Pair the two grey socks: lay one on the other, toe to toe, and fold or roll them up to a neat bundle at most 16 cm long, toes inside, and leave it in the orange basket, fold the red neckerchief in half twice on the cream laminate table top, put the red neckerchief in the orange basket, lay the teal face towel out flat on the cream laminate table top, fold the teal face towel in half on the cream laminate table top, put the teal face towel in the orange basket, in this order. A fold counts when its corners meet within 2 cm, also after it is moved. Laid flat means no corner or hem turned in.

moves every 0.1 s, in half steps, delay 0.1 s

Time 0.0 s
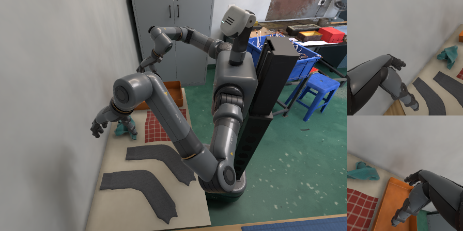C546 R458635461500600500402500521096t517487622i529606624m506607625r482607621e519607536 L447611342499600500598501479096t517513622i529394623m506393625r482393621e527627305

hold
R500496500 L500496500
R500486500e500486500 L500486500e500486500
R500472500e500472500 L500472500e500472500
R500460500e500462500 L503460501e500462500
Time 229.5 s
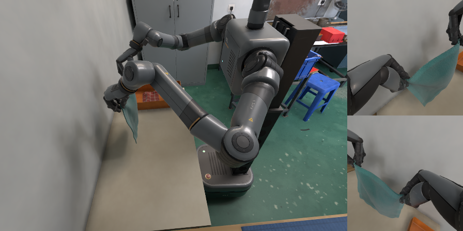C546 R438613429501594465404492475000t516536625i524551625m506553628r487547621e511611518 L442613377493598518599509489000t513460623i524451624m506450625r487452621e537598312

hold
hold
hold
hold
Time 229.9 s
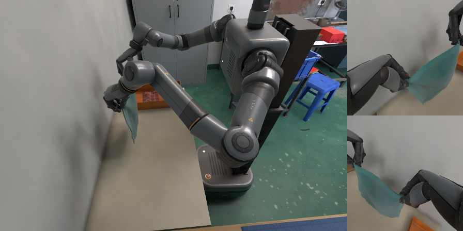C546 R438613429501594465404492475000t516536625i524551625m506553628r487547621e511611518 L442613377493598518599509489000t513460623i524451624m506450625r487452621e537598312

hold
hold
hold
R492514503503502505500 L491514501497498502500
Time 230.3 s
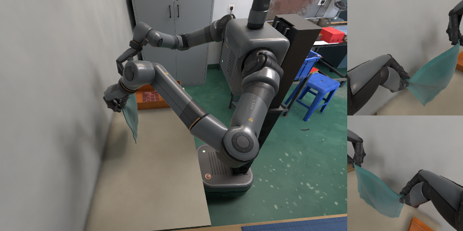C546 R438613429501594465404492475000t516536625i524551625m506553628r487547621e511611518 L442613377493598518599509489000t513460623i524451624m506450625r487452621e537598312

R481530503508502509500 L481530503494498506500
R467548504513502513500 L467548504490498511500
R458558505518502517500 L458560505490498514500
R465566505517504520500 L465566508489498516500
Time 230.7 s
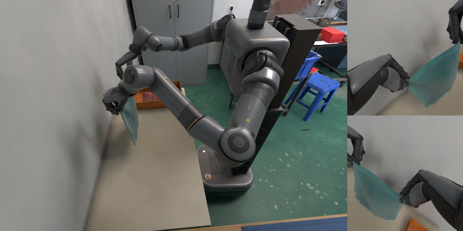C546 R434619429495595470404487476000t516536625i524551625m506553628r487547621e511612517 L438619377489598514599513490000t513460623i524451624m506450625r487452621e536601314

R480568506516504521500 L481568507489498516500
R513562506510502520500 L513562506492498517500
R545552504503500519500 L544554506496500517500
R563546505499500517500e551540532 L561548504498500515500
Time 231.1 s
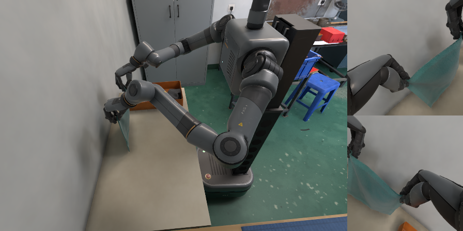C546 R429633431481596481406477476000t516536625i524551625m506554628r487547621e514617517 L433633378478597507597523490000t513460623i524451624m506450625r487452621e538609316

R567548505499500513500 L566546503500500514500
R566550503499500510500 L565550506499500513500
R564554504499500510500 L564554504499500510500e568524492
R564554504499500510500 L564554504499500510500e571524496
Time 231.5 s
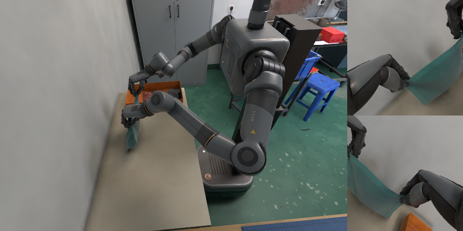C546 R441642432472594481409467476000t516537624i524552625m506554628r487547621e526626523 L445642379468595506594532490000t513460623i524451624m506450625r487452621e552616313

R566554503499500510500 L567554505499500510500e573528499
R566554503499500510500 L567554505499500510500e574530505
R561554504499500510500 L561554504499500510500
R557552504499500510500 L557554504499500510500
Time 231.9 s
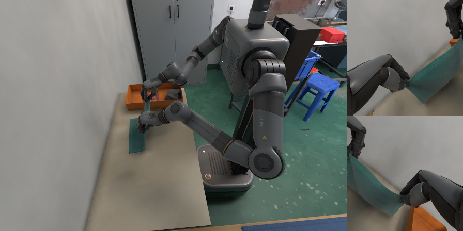C546 R455654433464591480411460476000t516537624i524552625m506554628r487547621e540634526 L459653380461592506591539489000t513460623i524451624m506450625r487452621e567622313

R554552504499500510500 L554554504499500510500
R554554504499500510500 L554554504499500510500
R553554505499500510500e560514505 L552552503498500511500
R553554505499500510500e557510504 L552554503498500511500
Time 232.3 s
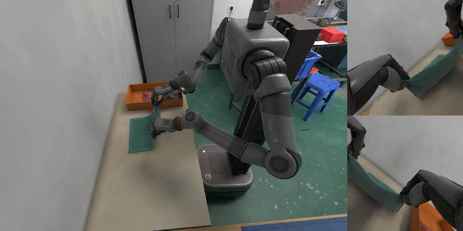C546 R468666434457588480415453477000t516537624i524552625m506554628r487547621e554639528 L472666381454588505588547489000t513460623i524451624m506450625r487452621e584628318

R552554503499500510500 L553554505500500512500
R552552503499500510500 L554552504499500510500e578514548
R552548503499498510500 L554550504498500508500e568506544
R547540503500498507500 L547542503500500507500
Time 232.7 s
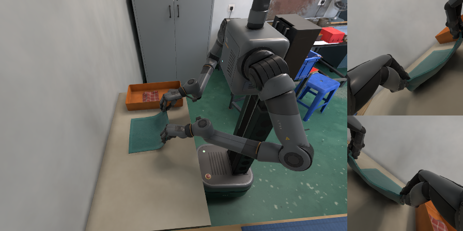C546 R479678435450584480419447477000t516537624i524552625m506554628r487547621e567641528 L483677382447585504584553489000t512460623i524451624m506450625r487452621e601632327

R542534502 L540534503
R537528503499500503500 L537528503499502503500
R537526503 L537524503
R533522503 L534522502
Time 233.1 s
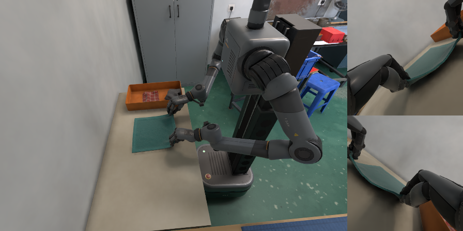C546 R489685435447582479421443477000t516537624i524552625m506554628r487547621e574641528 L492685383444583504582556489000t512460623i524451624m506450625r487452621e610632332

R527516502 L527516502
R517510501 L515510502
L506504501
hold
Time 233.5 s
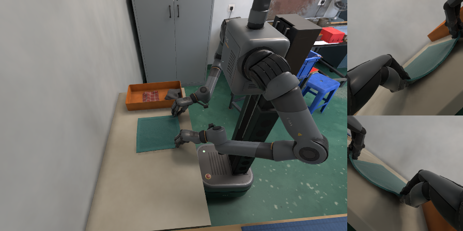C546 R494689436447582479421443477000t516537624i524552625m506554628r487547621e578641529 L498689383443582504582557488000t512460623i524451624m506450625r487452621e612629331

hold
hold
Rt505534484i498480491m500486492r500503500 Lt508471486i499517492m500508495r500497501
Rt503513494i500497498m500503498r499511501 Lt506490495i500499499m500494499r499492500
Rt501489499i502519501m500514498r498522502 Lt504515500i502481501m500478501r498475501
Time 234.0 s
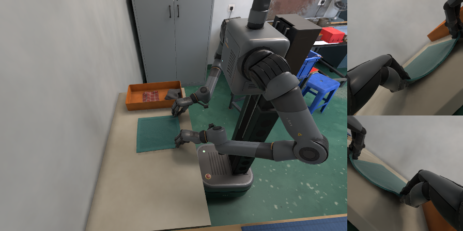C546 R495689436447582479421443477000t516537624i524552625m506554628r487548621e578641529 L498689383444582504582556488000t512460623i524451624m506450625r487452621e612629331

Rt501479499i502519499m500522497r498522500 Lt504524501i503472500m500475501r498474500
Rt501475500i502524498m500521497 Lt505526501i503470500m500482499
Rt500485500i501514498m500512498r499508498 Lt501515500i501485499m500490498r499491499
Ri501507500m500504500r499507499 Li500496500m500496499
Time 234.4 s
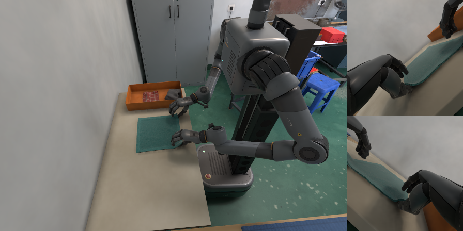C546 R494689436447582479421443477033t517522623i526570625m506574625r485570622e578641529 L498689383443582504582557488034t517477623i526427625m506427625r485426622e612629331

Ri500501501m500500501 Lt500507500i500502500
Rt500496501 Lt500507501
Rt500495501i500499500 Lt500508501
hold
Lt500508501
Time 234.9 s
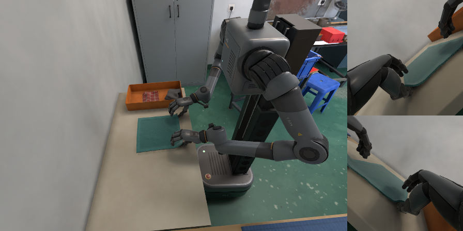C546 R494689436447582479421443477042t517519623i526577625m506577625r485577621e578641529 L498688383443582504581557488042t517481623i526423625m506423624r485423621e612629331

Rt499494501 Lt500509501
hold
R506500501 L507502500t499509501
R518494503t499493500 L520494502t499510501
R527484505500500496500e511490514 L529484501501500497500
R526472507500500493500 L528474499501500494500
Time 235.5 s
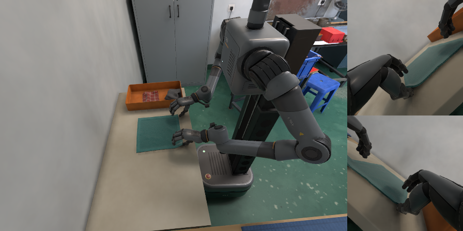C546 R497688436447582479421444477046t516514624i526577625m506577625r485577621e579640529 L501687383444583504582556488047t516487624i526423625m506423624r485423621e613628330

R515462512501500487500t500502500 L516464492501498487500t500498500
R501456516503500479500t501504500 L504456483501498478500t501494500
R487452513503498475500 L495452484501504476500
R478454507505492473500 L491456489500510474500t500496499
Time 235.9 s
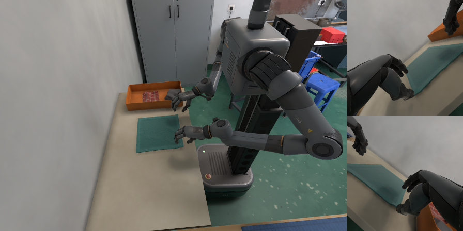C546 R499680439458588480415454476046t516515624i526577625m506577625r485577621e581637533 L504679381454588505588547490047t517487624i526423625m506423624r485423621e619623331

R466464495507484477500 L490466499497516476500
R456474483511474484500t500501500 L492474510494524480500t500499500
R450482477511468491500e397474513 L493480519493530485500
R450486473510466494500 L493486523492532491500
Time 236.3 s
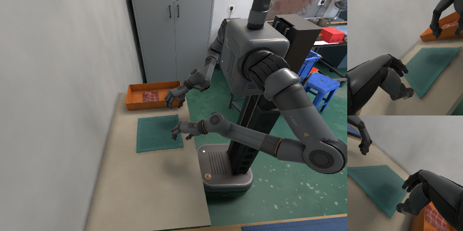C546 R493673437473594481413467464044t517516624i526577625m506577625r485577621e567634537 L503673382468594508592533478044t517484623i526423625m506423624r485423621e605613314

R449490471508466495500 L495492527493534493500
R448492467508466495500 L495492527493534493500
R448494467510466496500 L493492526493534493500
R448494467510466496500 L493492526494534494500
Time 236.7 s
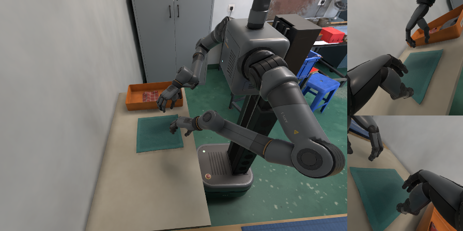C546 R481670430482597482426475438044t517516624i526577625m506577625r485577621e546627537 L502670388477597509584524451044t517484624i526423625m506423624r485423621e589604306

R448494469508466497500 L494492528494534494500
R449492468508466497500 L494490528493534493500
R452492469508466497500 L495490527493534493500
R454492472507470496500 L496492524494532494500e431458499
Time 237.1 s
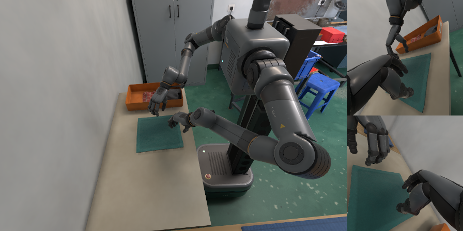C546 R472669424487598485441480422044t517516624i526577625m506577625r485577621e527617533 L501669393483598509571519432044t517484624i526423625m506423624r485423621e573596302

R458494475507472496500 L495494522495528496500e426450502
R460494473508472497500 L494492520495526496500e426446506
R457494473508472497500 L493492523494528494500e429456512
R454492472510470496500 L493492523494530494500e431460515
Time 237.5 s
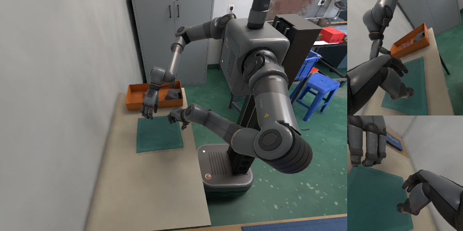C546 R462668418493599488460486409044t517516624i526577625m506577625r485577621e512603525 L500668398488599508556513418044t517484624i526423625m506423624r485423621e558586303

R450494470510468496500 L494492525493532493500
R448492467510466496500 L494490528493534493500
R450492465510466496500 L495492529493536493500
R453498466510464496500 L490500530493536493500
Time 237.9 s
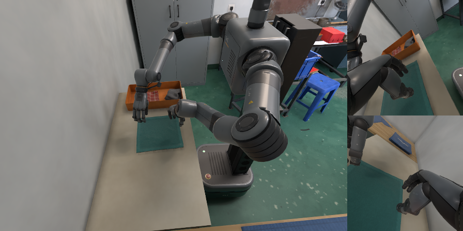C546 R450666410497600495485494401044t517516624i526577625m506577625r485577621e501592510 L499666404495600504532505405044t517484624i526423625m506423624r485423621e544579307

R458512467510464496500 L487512527493534493500
R480534475506472498500 L480532520494526494500
R504558488504484500500 L473556510496516498500
R518562498 L474558504
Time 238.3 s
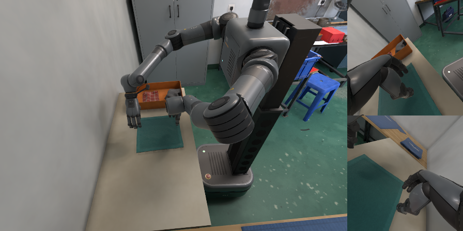C546 R444671404500600500508500400044t517516624i526577625m506577625r485577621e497597491 L496671408500600500511500401044t517484624i526423625m506423624r485423621e528574315

R518546503 L482544502
R511524502 L491524501
R506510501 L497510499
hold
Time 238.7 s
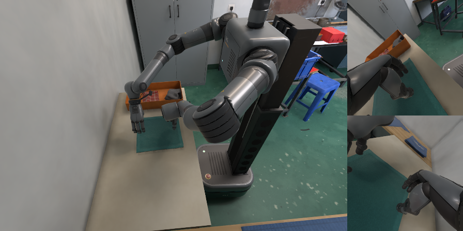C546 R447680404500600501509501400044t517516624i526577625m506577625r485577621e499602489 L492680409500600499509499400044t517484624i526423625m506423624r485423621e523579319

hold
hold
R500512500 L501514502
R500534500 L503536501
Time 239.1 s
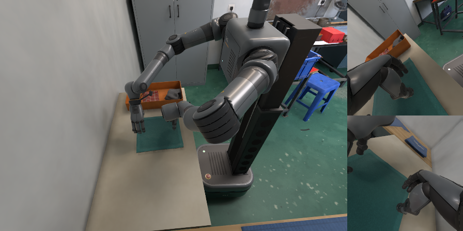C546 R447680404500600501509501400044t517516624i526577625m506577625r485577621e499602489 L492680408500600500509500400044t517484624i526423625m506423624r485423621e523579319

R501548497499498498500 L503546501
R501548497 L503546501
R501536497498500501500 L503536501502502499500
R500526500 L503526501
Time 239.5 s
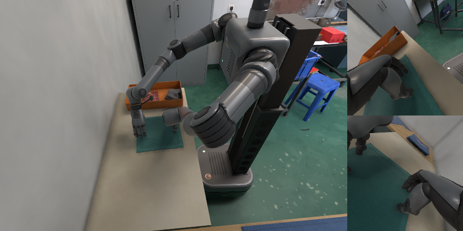C546 R447690404501600500509500400044t517516624i526577625m506577625r485577621e501607485 L493689409500600500509500400044t517484624i526423625m506423624r485423621e522586320

R501516502 L501516502
R501512502 L500512500
hold
hold
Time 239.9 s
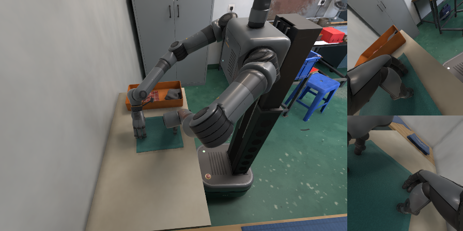C546 R447691404500600499509499400044t517516624i526577625m506577625r485577621e502609483 L493692409500600500508500400044t517484624i526423625m506424624r485423621e521588322

Lt500499499
hold
Rt500501500 Lt500498499m500499501
Lt500498500
Rm500499500 Lt500499500
Rt500505500i500495500m500495500r500495500 Lt500495500i500504500m500504500r500505500
R501510502
R501508502m500495500 L499508498i500504500m500505500r500505500
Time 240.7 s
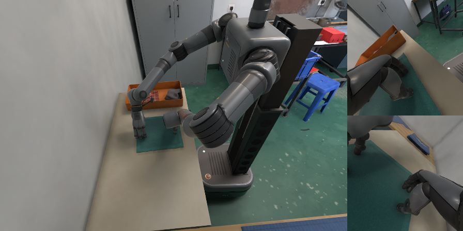C546 R447691404500600500509500400043t517516624i526576625m506576624r485577621e502609483 L493692409500600501508501400042t517483623i526424624m506424624r485424621e521588322

Rt500505500i500495500m500495500r500496500 Lt500496500i500504500m500504500r500505500
Rt500505500i500495500r500496500 Li500504500m500504500r500505500
Rt500505500m500496500r500496500 Li500504500m500504500r500505500
Rt501506500i500495500m500496500r500496500 Lt500497500i500504500m500504500r500505500
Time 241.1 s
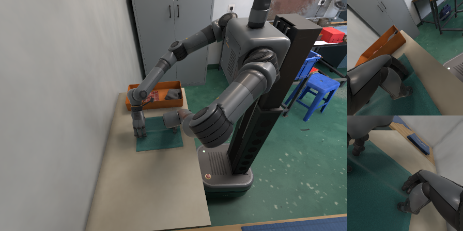C546 R447691404500600500509500400033t516520624i526570625m506570624r485571621e501609484 L493692409500600501508501400033t516479623i526428624m506430624r485431621e521588322

Rt501506499i500495500m500496500r500496500 Lt500496500i500504500m500504500r500505500
Rt501506499i500495500m500496500r500496500 Li500504500m500504500r500505500
Rt500506500i500495500m500496501r500496500 L500506496t500496500i500504500m500504500r500505500
Ri500495500m500496500r500496500 Lt501496500i500504500r500505500
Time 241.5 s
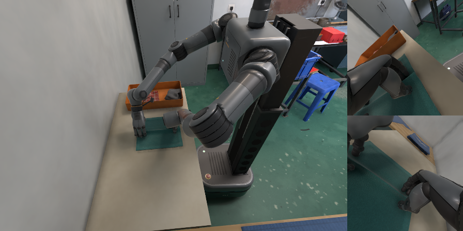C546 R447691404500600500509500400023t517525623i525565625m506565624r486566621e501609483 L493692409500600501508501400026t516476623i525432624m506434624r486437621e521588322

Rt500504500i500495500m500496500r500496500 Lt501496500i500504500m500504500r500505500
R499510503t500506500i499495500m500495500r500496500 L499508498t500496500i500504500m500504501r500505500
Rt500506500i499495500r500496500 Lt500495500i500504500r500505500
Rt500506500i499494500m500496500r500496500 Li500504500m500504500r500505500
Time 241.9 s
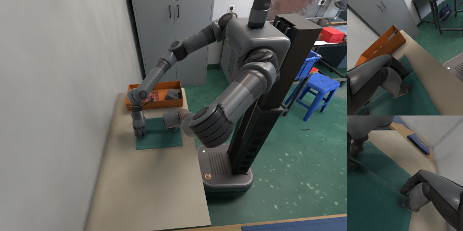C546 R447691404500600500509500400016t516528624i525560625m506561624r486562621e501609483 L493692409500600501508501400020t517473623i525436624m506438624r486442621e521588322

Rt500506500i499494500m500495500r500496500 Lt501495500i500504500m500505500r500505500
R500508500t501507499i499494499r500496500 Lt501495500i500504500r500505500
Rt501507499i499493499m500495500r500496500 L501506497t501495500i500504500m500504500r500505500
R501510502t501503499i499493498m500495500r500496500 L501508497t500495500i500504500m500504500
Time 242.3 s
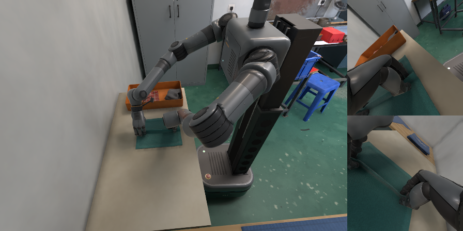C546 R447691404500600500509500400004t516533624i524554625m506555625r487556621e501609483 L493692409500600501508501400010t516469624i525441624m506444624r487449621e521588322

Rm500495500r500495500 Lt500494500i500505500m500505500
Ri500498499m500494499r500495500 Lt500497500i500505500m500505500
R499508503t502512497i499494498m500498498r500495500 L501508497t501498499i499505500m500505500
Rt503525491i499487494m500495496 L501508497i499506499m500501499
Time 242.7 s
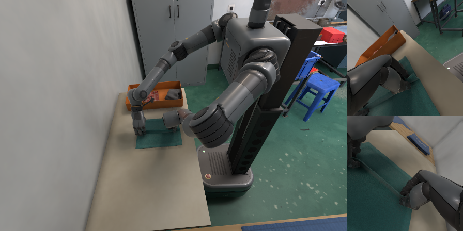C546 R447691404500600500509500400003t516532624i524552625m506552625r487552621e501609484 L493692409500600501508501400005t516467624i524445625m506446625r487452621e521588322

R499510503t505536484i498480491m500491495 Lt501495499m500502499
Rt505537483i498479490m500490495 Lt502481495i499508497m500505498
Rt505536483 L500506496t504469488i499514493m500508496
Lt506461482i498519490m500511494
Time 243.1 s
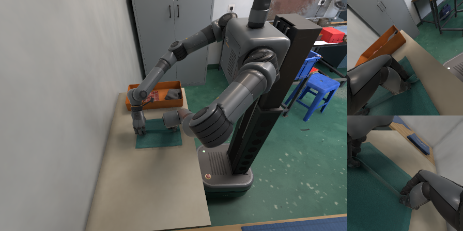C546 R447691404500600500509500400001t516535624i524551625m506553625r487548621e502609484 L493692409500600500508500400004t516468624i524448625m506448625r487452621e521588322

Ri498478489m500489494 L501508497
Rt505536482
Lm500512494
hold
R501508502 L499508498
Rm500488494
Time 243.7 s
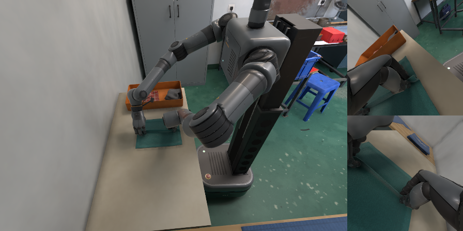C546 R447691404500600500509500400000t516536624i524551625m506553625r487548621e502609484 L493692409500600500508500400000t516465624i524449625m506447625r487452621e521588322

R501510502
hold
L498506497
R503510501
L498508497
hold
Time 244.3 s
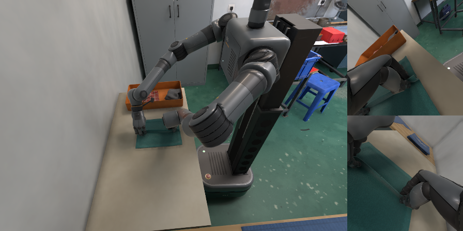C546 R448691404500600500509500400000t516536624i524551625m506553625r487548621e502609484 L492692409500600500508500400000t516465624i524449625m506447625r487452621e521587322

hold
R504508502 L496506498
R504510502
L498508497
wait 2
R501500502 L499498498
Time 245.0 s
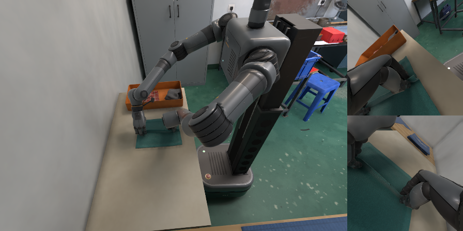C546 R448691404499600500509500400000t516536624i524551625m506553625r487548621e502609484 L492692409500600501508501400000t516465624i524449625m506447625r487452621e520587322

R503490501 L499488498
R503476501 L497474499
R503466501 L497464499
R501466502 L500468500
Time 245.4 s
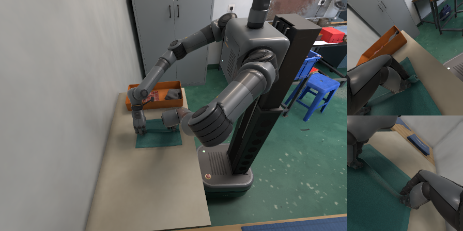C546 R448689404500600500509500400000t516536624i524551625m506553625r487548621e501608487 L492689409501600500508500400000t516464624i524448625m506447625r487452621e521585321

R501476502 L500478500
R500488500 L500488500
hold
hold
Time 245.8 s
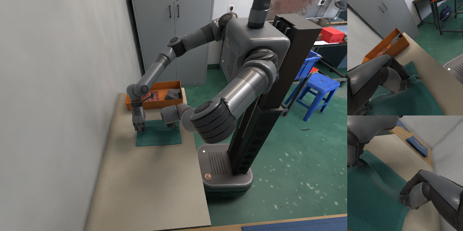C546 R448684404500600500509500400000t516536624i524551625m506553625r487548621e500606489 L492684409500600500508500400000t516464624i524448625m506447625r487452621e521581320

hold
R503484501 L500484500
R501466502 L499466503
R500446514 L500446514
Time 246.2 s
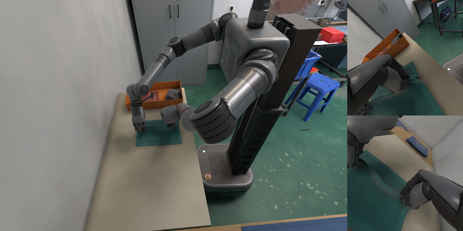C546 R449683404500600500509500400000t516536624i524551625m506553625r487548621e500605490 L492683409501600500508500400000t516464624i524448625m506447625r487452621e522581320

R499438532502500499500 L500438531
R497438556503500501500e495456560 L501440554503500501500
R500448575504500500500 L499448574
R498454587 L498452587504500500500
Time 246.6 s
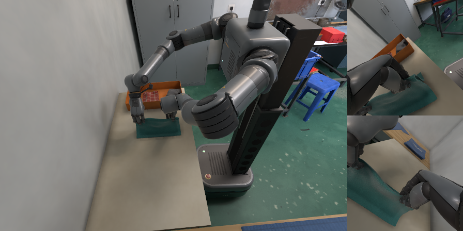C546 R448672408500600500509500400000t516536624i524551625m506553625r487548621e499598499 L492672413500600500509500400000t516464624i524448625m506447625r487452621e521576320

R497456589504502500500 L497454589e458500543
R498458591 L499458588506502501500
R501458587504500500500 L500458585506502501500
R501468580506500498500 L501468580507500500500
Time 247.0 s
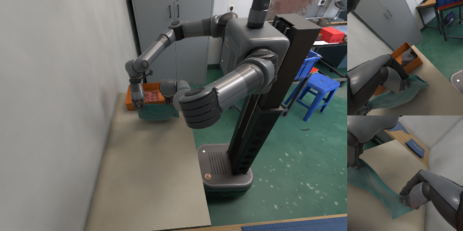C546 R448662427499600503508503400000t516536624i524551625m506553625r487548621e503591514 L491662431500600503508503400000t516464624i524448625m506447625r487452621e513577329

R499482567509500499500 L499482567508500502500
R500516533512500500500 L500516533511500502500
R500544500514500500500 L501544497514500500500
R501550471516500499500 L502552470516500499500i498520490
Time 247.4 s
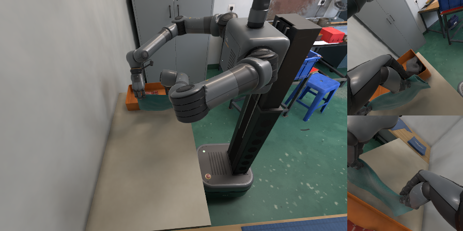C546 R448658444499600509508509401000t516536624i524551625m506553625r487548621e506588522 L491657448499600509507509401000t516464624i524448625m506447625r487452621e508582336

R503540456515500502500e478506457 L503542456515500502500
R504528450515500502500e477498453 L506530449515500502500
R507522451515500502500e476498447 L507524448515500502500
R506524449513500501500 L505524447514500500500
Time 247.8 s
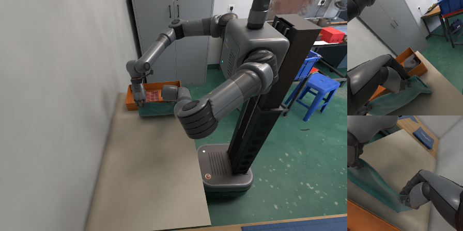C546 R448667436499598520508520402000t516536624i524551625m506553625r487548621e502590513 L492667440499598520507520402000t516464624i524448625m506447625r487452621e514588328

R505532445513500501500 L505532445513502501500
R503538441514500500500 L501538442513500501500
R503540441514500503500 L503542441514500500500
R504542443512500504500 L504542443512500500500
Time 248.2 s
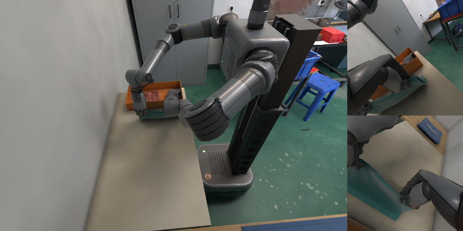C546 R449673425499595531508531405000t516536624i524551625m506553625r487548621e498593499 L493673428498595531507531405000t516464624i524448625m506447625r487452621e518582324

R505542445511500502500 L505542445510500501500
R505542447510500501500 L506544446509500499500
R504540450508498502500 L506542449509500499500
R504536455506498501500 L504536455507502500500
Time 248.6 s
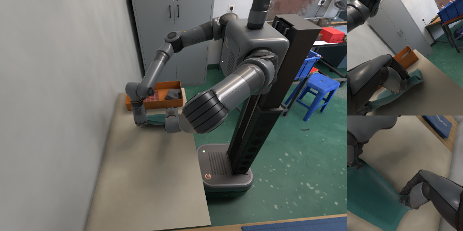C546 R450682413498592539507539408000t516536624i524551625m506553625r487548621e497598483 L493682417497592539507539408000t516464624i524448625m506447625r487452621e516578325

R504530457506500501500 L505530459
R503522463 L504524465m500513493e526528477
R502514470 L503516472e530528472
R503508482 L502508480500498500500
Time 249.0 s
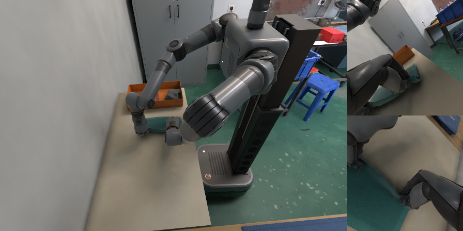C546 R451689404497590542507543410000t516536624i524551625m506552625r487548621e500602469 L494689408498591542506542409000t516464624i524448625m506447625r487452621e518582323

hold
hold
hold
hold
